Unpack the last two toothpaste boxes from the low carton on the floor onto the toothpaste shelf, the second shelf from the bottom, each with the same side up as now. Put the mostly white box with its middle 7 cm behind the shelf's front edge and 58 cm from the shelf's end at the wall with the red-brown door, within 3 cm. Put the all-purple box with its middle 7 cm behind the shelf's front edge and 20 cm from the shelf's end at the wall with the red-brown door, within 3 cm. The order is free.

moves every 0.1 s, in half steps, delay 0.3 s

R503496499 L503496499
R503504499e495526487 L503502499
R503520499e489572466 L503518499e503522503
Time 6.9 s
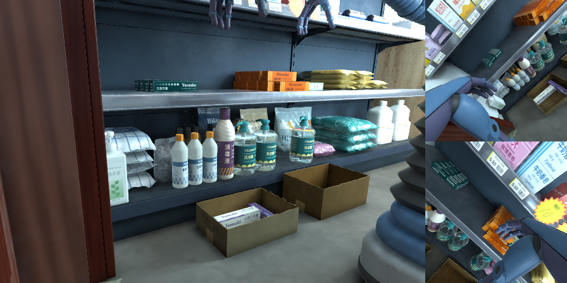C513 R595454514500600500449500586116t515473639i523611642m506611642r489611637e720440527 L517468406500600500552500414116t515527639i523389642m506389642r489388637e551446269

R502540496498500499500e482612452 L503536499498500499500e505540504
R503552499e480624447 L503548499e505550502
R502552501e479618449 L503550499e508550501
R503546499e479604458 L503546499e506546501
R501538498e478592466 L503538499e502544501
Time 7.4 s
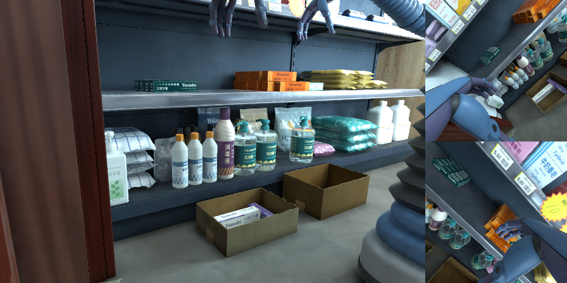C513 R595462514501600499448501586116t515473639i523611642m506611642r489612637e718460518 L517476406501600499552499414116t515527639i523389642m506389642r489388637e553453270

R503536499e475588467 L500534500e501544503
R502534501e471590463 L500532500e500544504
R500524500e464588462 L500526500e497542503
R500508500502500501500e458578461 L502512501502500501500e494536504
R500494500e467546470 L501496503
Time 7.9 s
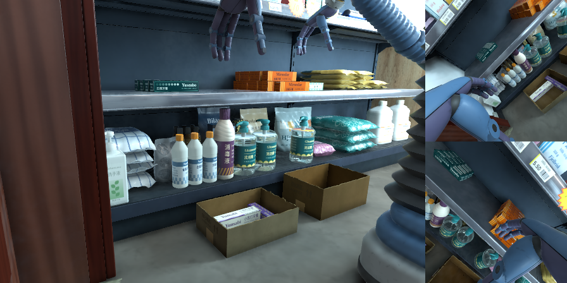C513 R595474514501600499449501586116t515473639i523611642m506611642r489612637e712485508 L517487406501600499552499414116t515527639i523389642m506389642r489388637e554465270

R502490501e488514484
Re501498494
hold
hold
L502514510t500497501i500503500m500503500r500503500
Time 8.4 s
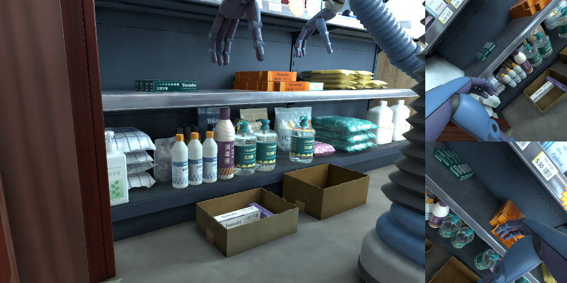C513 R595475514500600500449500586116t515473639i523611642m506611642r489612637e706496502 L517488407501600500552500414116t515527639i523389642m506389642r489388637e553469270

L504532521t500494502i500507500m500507500r500507500
L503556537501500503500t500491502i500510500m500510500r500510500
L505574548503500503500t500490501i500510500m500511500r500510500
L506586555505500502500t500492503i500510500m500511500r500510500
L506590560507500503500t500492501i500510500m500510500r500510500
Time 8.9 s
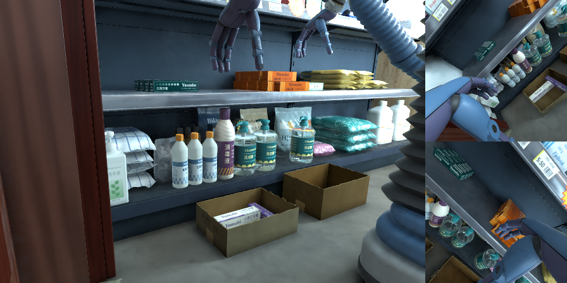C513 R595475514500600500449500586116t515473639i523611642m506611642r489612637e706496502 L517496411500600500552500414109t515521641i523396642m506396642r489396637e552472273

L508592561508500506500t500489500i500511500m500510500r500511500
L508592561510502507500t500495498i500511500m500510500r500511500
L508594561512502508500t500496499i500505500m500505500r500505500
L506594560512500508500t500495500i500504500m500504500r500504500
L506594560512500508500t500492499
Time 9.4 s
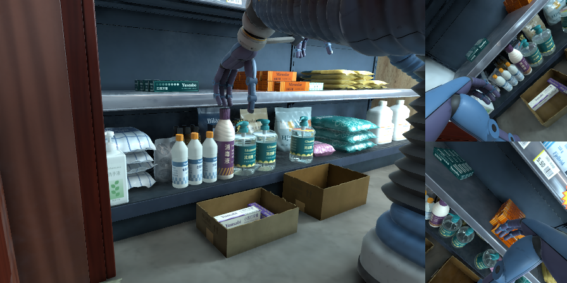C513 R595475514500600500449500586116t515473639i523611642m506611642r489612637e706496502 L519520427497600506551507414077t515505642i523414642m506413642r490413637e558486284

L506592560512500508500t500497503i500505500m500503500
L507592562512500508500t500503499i500501500m500501500
L508594561512500508500t500503497i500499500
L505592562512500508500t500497497i500498500
L505592562510500507500t500494503i500505499m500503499
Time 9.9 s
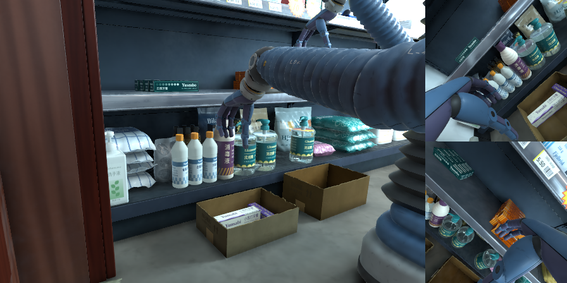C513 R595475514500600500449500586116t515473639i523611642m506611642r489612637e706496502 L520546444491598516550518415070t515503646i523419642m506418642r490417637e571501298

L507592562510500507500t500502499i500499500m500499500
L505592562510500507500t500503498i500499500m500499500
L506594555510500507500t500500498
L504596550508500506500t500497501i500504500m500502500
L504596535t500485504i499510499m500506499
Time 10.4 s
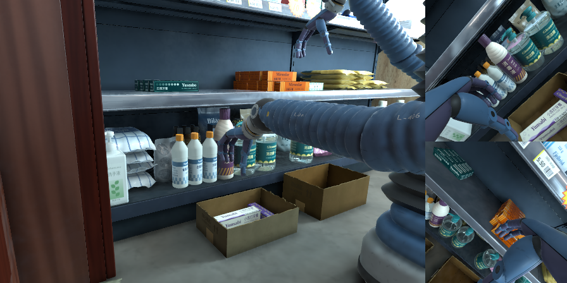C513 R595475514500600500449500586116t515473639i523611642m506611642r489612637e706496502 L521571461485596525548529417072t515505642i523418642m506418642r490417637e583512314

L502590521504500502500t500498500i500499500m500499500
L500570509
L501546503
L500520500m500499500
hold
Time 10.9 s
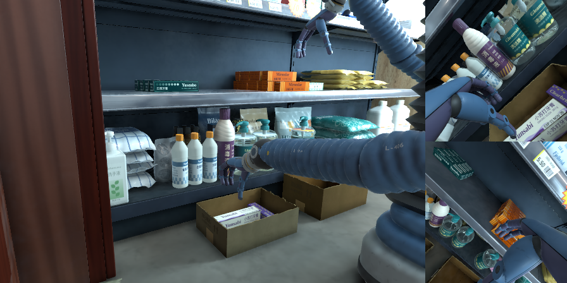C513 R595475514500600500449500586116t515473639i523611642m506611642r489612637e705496502 L522596470483594529547534419064t515498643i523420642m506418642r490417637e589518328

hold
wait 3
L500494500
L500492500
hold
hold
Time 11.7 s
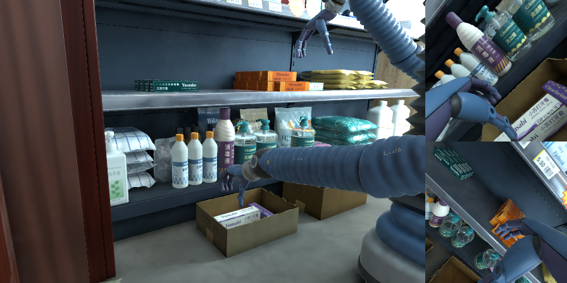C513 R595475514500600500449500586116t515473639i523611642m506611642r489612637e705496502 L522598470483594529548534419067t515500643i523418642m506417642r490417637e590518329

hold
L501510498
L501528498
L500548500
L500560500
L501564498
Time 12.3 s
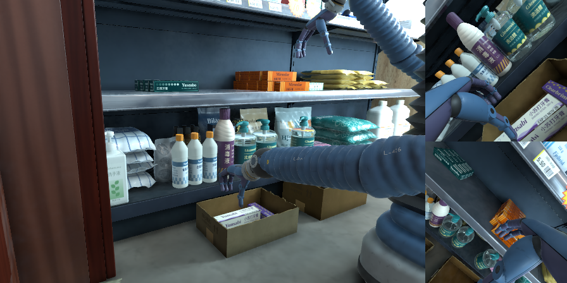C513 R595475514500600500449500586116t515473639i523611642m506611642r489612637e705496502 L522600470483594529548534419067t515500643i523418642m506417642r490417637e590518330

L500558500
L500546500
L501538498
L500532500
L500526500
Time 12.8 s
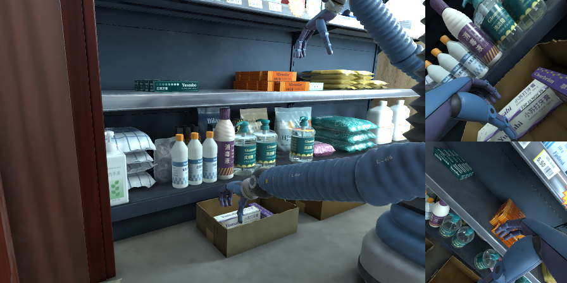C513 R595475514500600500449500586116t515473639i523611642m506611642r489612637e705496502 L521616470483594529548534419067t515500643i523418642m506417642r490417637e590520337

L502514501
hold
hold
Lt500498500i500502500m500502500r500502500
Lt500495501i500505500m500505500r500505500
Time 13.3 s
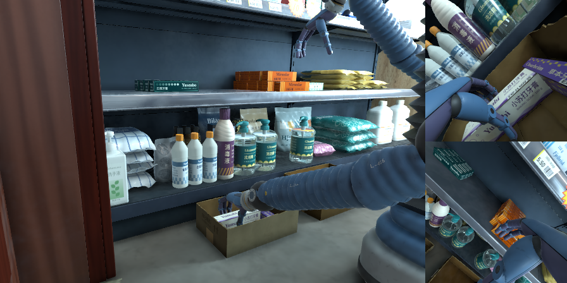C513 R595475514500600500449500586116t515473639i523611642m506611642r489612637e705496502 L522623470483594529548534419067t515500643i523418642m506417642r490417637e591520341

Lt500495501r500505500
Lt500495500i500505500m500505500r500505500
Lt500496500i500505500m500505500r500505500
Lt500495500i500505500m500505500r500505500
Lt500501500i500501500m500505500r500501500
Lt500498500i500501500m501500500
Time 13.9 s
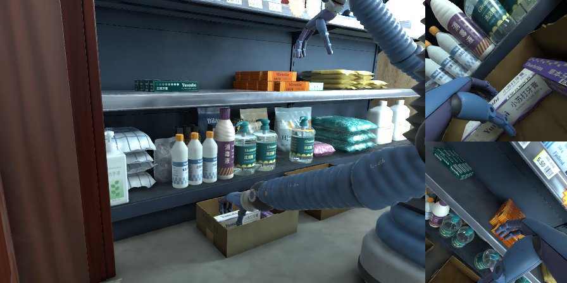C513 R595475514500600500449501586116t515473639i523611642m506611642r489612637e705496502 L522623470483594529548534419055t515493644i523424642m506423642r490423637e591520341

Lt500494501i500503499m500500499r500501500
Lt500488502i499505499m500501499
Li499506499m500503499r500502499
Lt500490501m500504499r500503499
Lt500492500i500507498
hold
Li500506499
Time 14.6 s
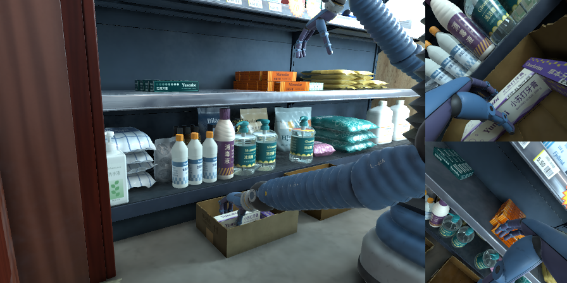C513 R595475514500600500449500586116t515473639i523611642m506611642r489612637e705496502 L522623470483594529548534419048t515489645i523427642m506426642r490425637e591520341

L500492500
L500478500
L500458500
L500434500
L501412498
L500394500
L500388500
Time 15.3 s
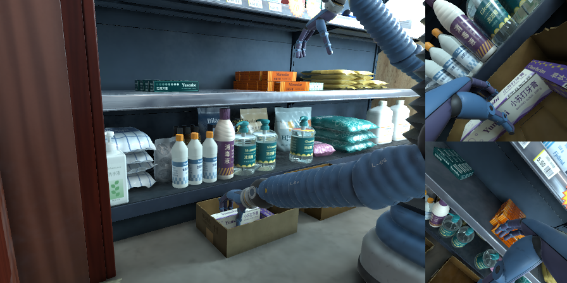C513 R595475514500600500449501586116t515473639i523611642m506611642r489612637e705496502 L522618470483594529548534419048t515489644i523427642m506426642r490425637e591520337

L501384503
L506384505
L509384509
L514386513
L519386517
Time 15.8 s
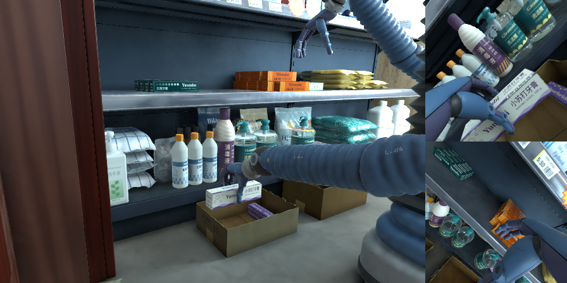C513 R595475514500600500449501586116t515473639i523611642m506611642r489612637e705496502 L522591470483594529548534419048t515489644i523427642m506426642r490425637e589517326

L522386523
L526390525e497504512
L527392527e494504517
L527390527e496506524
L527388527e495506531
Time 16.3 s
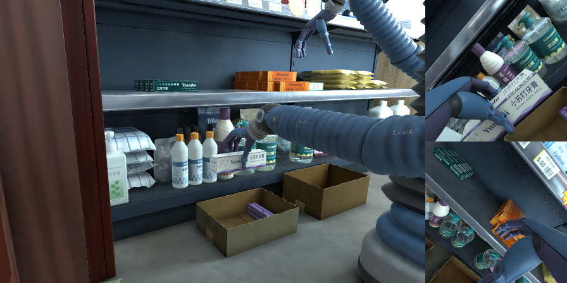C513 R595475514500600500449501586116t515473639i523611642m506611642r489612637e705496502 L526562474483594529548534419048t515489644i523427642m506426642r490425637e589517325

L530392526e493508534
L530390526e490508542
L528392526
L526390529t501492501m500503500r500502500
L525394537
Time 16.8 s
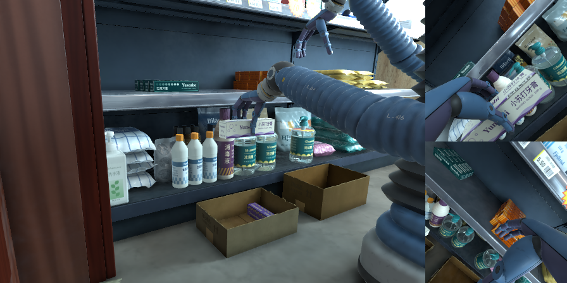C513 R595475514500600500449501586116t515473639i523611642m506611642r489612637e705496502 L534534481483594529548534419048t515489644i523427642m506426642r490425637e588519332

L519396546
L511404560
L502414573e450494602
L492432586e423482599
L482448595e426476601
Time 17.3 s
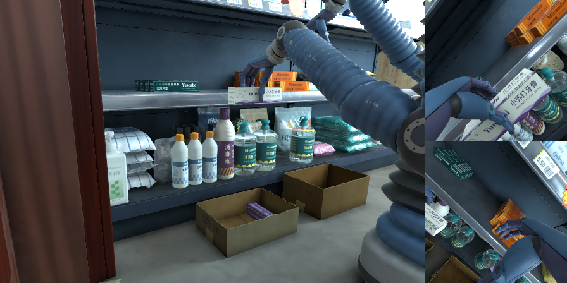C513 R595475514500600500449500586116t515473639i523611642m506611642r489612637e705496502 L540507491483594529548534419047t516488645i523426642m506426642r490425638e584520352

L472468601e454478602
L467482603e464476596
L466498601e450470578
L465512594e444468562
L467522577e464476547
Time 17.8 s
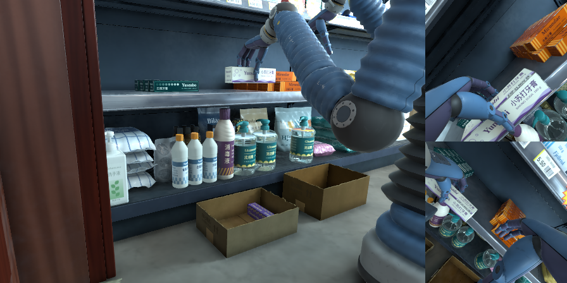C513 R595475514500600500449500586116t515473639i523611642m506611642r489612637e705496502 L535494515483594529548533419047t516488645i523426642m506426642r490425638e569515379

L476526559
L484524541
L490518528
L495508515t499493501r500503499
hold
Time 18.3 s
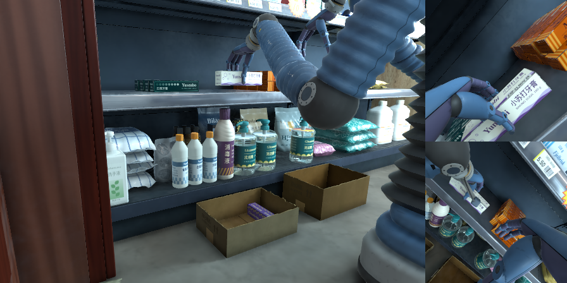C513 R595475514500600500449500586116t515473639i523611642m506611642r489612637e705496502 L528499537483594529548533419047t516488645i523426642m506426642r490425638e561509392

hold
hold
hold
hold
L501500498
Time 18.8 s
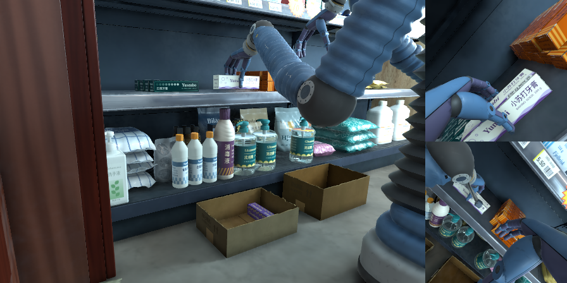C513 R595475514500600500449500586116t515473639i523611642m506611642r489612637e705496502 L527502540483594529548534419047t515488645i523427642m506426642r489425637e562509393

L501504498
L501506498
L500506500
L500506500
L501506498
L503508499
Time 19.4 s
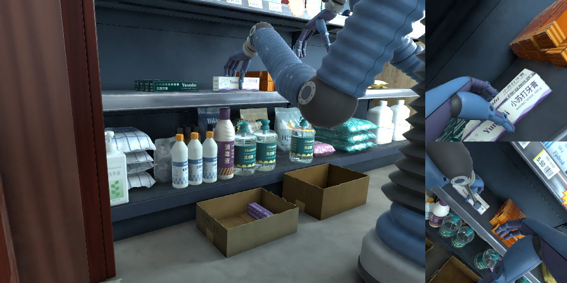C513 R595475514500600500449501586116t515473639i523611642m506611642r489612637e705496502 L526504539483594529548534419047t515488645i523427642m506426642r489425637e562509392

L501494498
hold
L500494500
hold
hold
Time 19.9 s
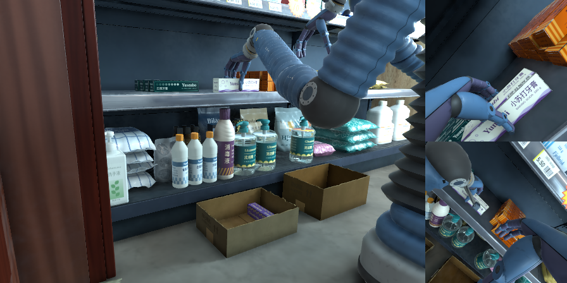C513 R595476514500600500449501586116t515473639i523611642m506611642r489612637e705496502 L526505539483594529548534419047t515489645i523427642m506427642r489425637e562510392

hold
Lt500495500i499504499m500502499r500501500
Lt500499500i500501500m500501500r500501500
Lt500501500i500499500m500499500r500499500
hold
Li500499500m500499500r500499500
Lt500500501i500499500m500499500r500499500
Lt500503500i500496500m500496500r500496500
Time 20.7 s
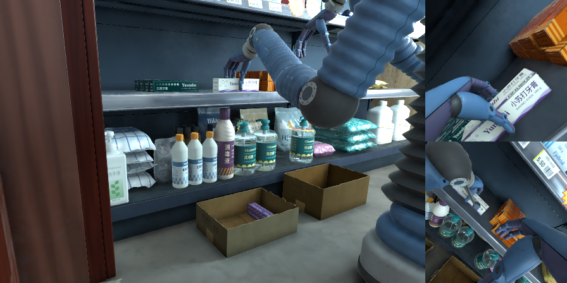C513 R595475514500600500449500586116t515473639i523611642m506611642r489612637e705496502 L526505539483594529548534419051t515491645i523425642m506425643r489424638e562510392

Lt500506499i500495500m500495500r500495500
Lr500497500
Lt500503499
Lt500501499
hold
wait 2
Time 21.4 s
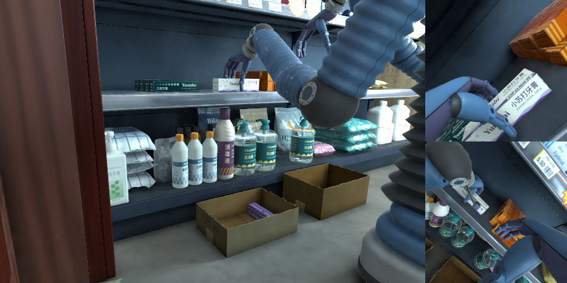C513 R595475514500600500449501586116t515473639i523611642m506611642r489612637e705496502 L526505539483594529548534419062t515497643i523420642m506420643r489420638e562510392

L502482496t500502500i500498500m500498500r500498500
L504464495t500504500i500496500m500496500r500496500
L506446492
L509440484
L519452467
L530472448i500502500m500502500r500502500
L542488425t500497500i500504500m500504500r500504500
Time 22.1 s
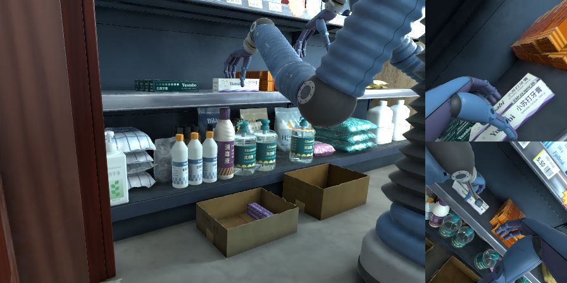C513 R595475514500600500449500586116t515473639i523611642m506611642r489612637e705496502 L527497538483594529548534419069t515501643i523416642m506416643r489416638e561509393

L548494412500502500500
L547500414500508500500t500497500e503516416
L541502424500518500500i500503499m500502499e486506415
L530504439500528500500t500494501i500505499m500503499
L522506455498536499500t500499500i500499500m500500499
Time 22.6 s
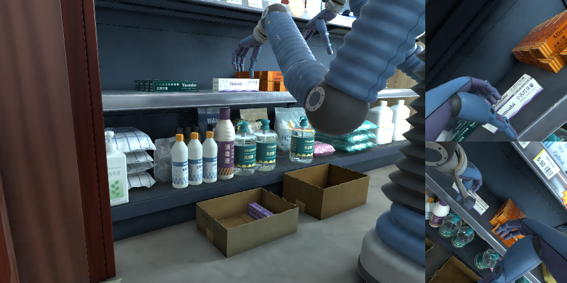C513 R595475514500600500449501586116t515473639i523611642m506611642r489612637e705496502 L537492521483594530547534418064t515498643i523420642m506420643r489419638e564513378

L516506465498538499500i500498501m500499501
L511508470500538500500m500499501
L510508474500538500500
L511508476501540498500
L510510478501540498500
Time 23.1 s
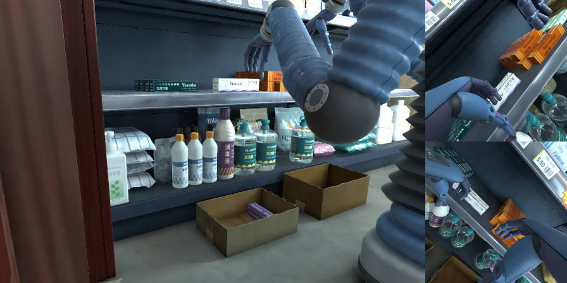C513 R595475514500600500449501586116t515473639i523611642m506611642r489612637e705496502 L544494508491594533522534409060t515496643i523421642m506421642r489420638e551509359

L508514477501540498500
L507514479500538500500
L507516479500538500500
L508518482499538497500
L506520483499538497500
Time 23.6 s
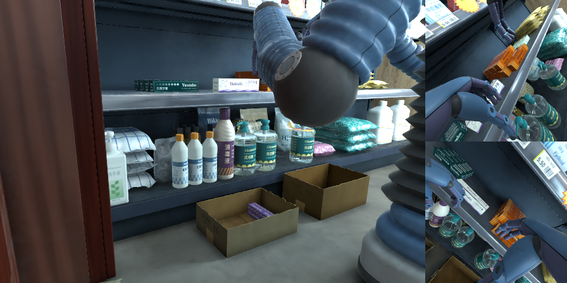C513 R595475514500600500449500586116t515473639i523611642m506611642r489612637e705496502 L547498501503594534489534407061t515496643i523421643m506421643r489420638e534498347

L505520485501538498500
L503520484500538500500
L504522486500538500500
L503524488500538500500
L502524490501538498500e492498523
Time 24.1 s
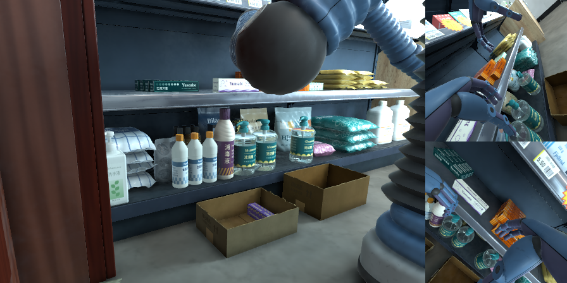C513 R595475514500600500449500586116t515473639i523611642m506611642r489612637e706496502 L549504496515594531458534416061t515496643i523421643m506421643r489420638e522487343

L504524491499538497500e498502530
L504528491498538499500
L502534490499538502500
L502550490500534500500
L502568490500526500500
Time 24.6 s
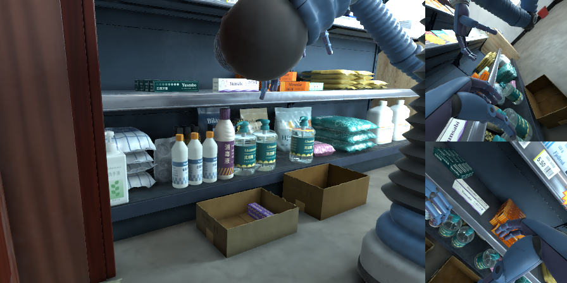C513 R595476514500600500449501586116t515473639i523611642m506611642r489612637e705496502 L550512493525594524432534435061t515496643i523421643m506421643r489420638e519485348

L502586486500516500500
L501600483
L502608481
L501608483
L501608483
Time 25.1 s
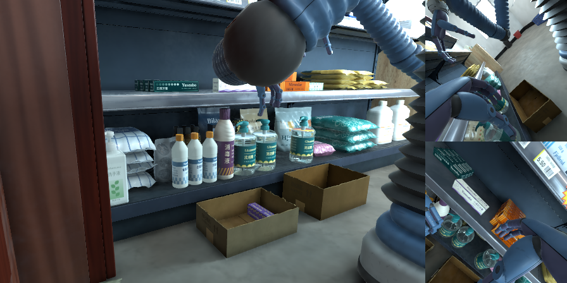C513 R595475514500600500449501586116t515473639i523611642m506611642r489612637e706496502 L550530489530594518419535453061t515496643i523421643m506421643r489420638e523489351

L501606483
L503608484
L501608483
L502608486e531524518
L501606487
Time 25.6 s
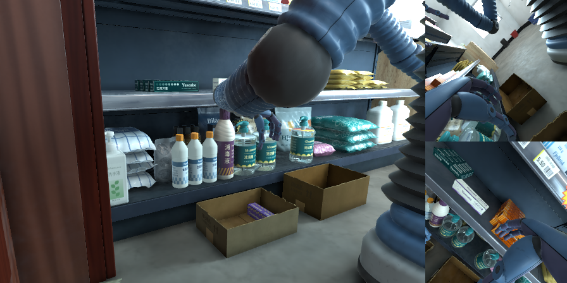C513 R595475514500600500449500586116t515473639i523611642m506611642r489612637e706496502 L550560485530594517419535453061t515496643i523421643m506421643r489420638e532497350

L501600494
L500590496
L501568498
L501544498
L500520500
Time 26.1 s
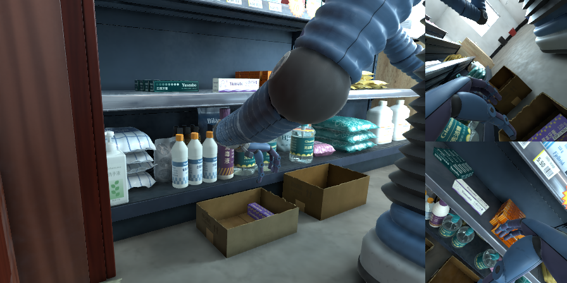C513 R595475514500600500449500586116t515473639i523611642m506611642r489612637e706496502 L550588482530594518419535453061t515496643i523421643m506421643r489420638e541503356

L500504500
hold
hold
L501510498
L501530498
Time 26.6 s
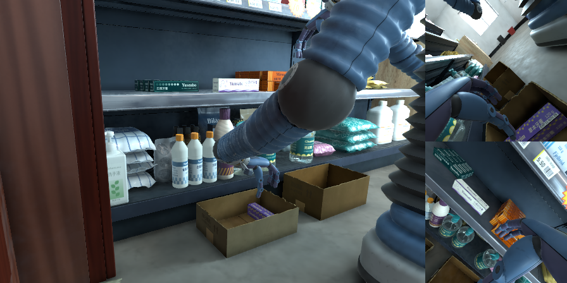C513 R595475514500600500449500586116t515473639i523611642m506611642r489612637e706496502 L550597482530594518419534453061t515496643i523421643m506421643r489420638e543505359

L501550498
L499564497499498502500
L499568497
L498562499
L502550501e514504548
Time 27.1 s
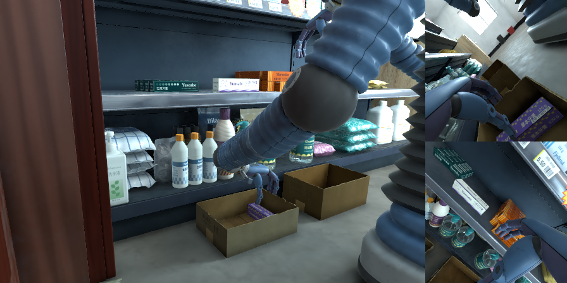C513 R595475514500600500449500586116t515473639i523611642m506611642r489612637e706496502 L550608481530594518419534453061t515496643i523421643m506421643r489420638e547507364

L503540499e510502542
L500532500e511502538
L500528500e512504536
L500514500
hold
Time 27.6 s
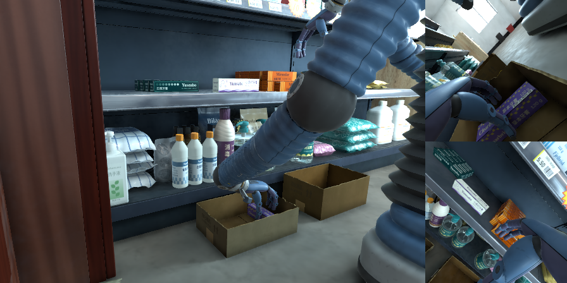C513 R595475514500600500449500586116t515473639i523611642m506611642r489612637e705496502 L550621481529594518419534452061t515496643i523421643m506421643r489420638e551508374

hold
Lt500498500i500502499m500502499r500502500
Lt500495501i500506500m500506500r500505500
Lr500505500
Lt500495500i500505500m500505500r500505500
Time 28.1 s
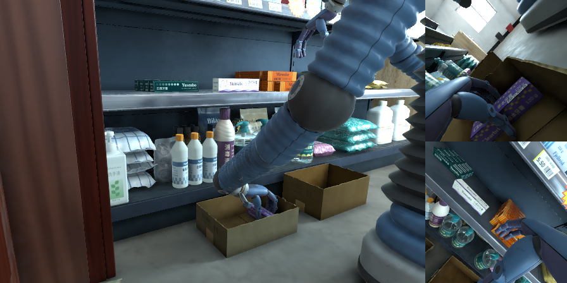C513 R595475514500600500449500586116t515473639i523611642m506611642r489612637e705496502 L550624481529594517419534452060t515496643i523421642m506421642r489420638e552508375

Lt500496500i500506500m500506500r500505500
Lt500496500i500506500r500505500
Lt500499500i500505500m500501500r500505500
Lt500496500i500501499m500501499r500501500
L501498498t500492501i499503499m500502499r500501499
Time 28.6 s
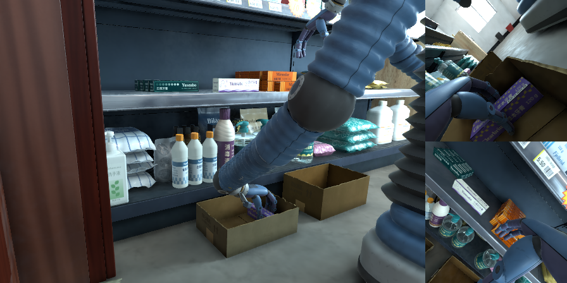C513 R595475514500600500449500586116t515473639i523611642m506611642r489612637e705496502 L550624481529594517419534452044t515489644i523430643m506430643r489428638e552508375

Lt500488501i499505498m500503498r500502499
Lm500504499
Li500507499m500505499
hold
L500496500500500500500
Li499507498
L500494500
L500478500
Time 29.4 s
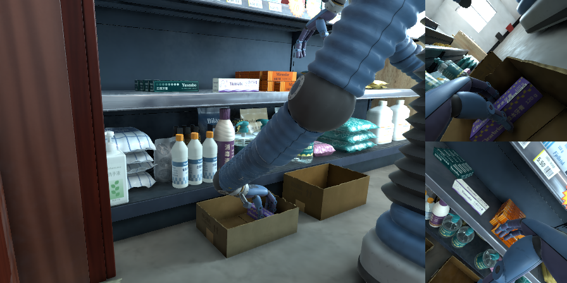C513 R595475514500600500449500586116t515473639i523611642m506611642r489612637e705496502 L550624481529594518419534452041t515486645i523430643m506430642r489428637e552508376

L500458500
L500432500
L502412501
L500396500
L498388499e462480443
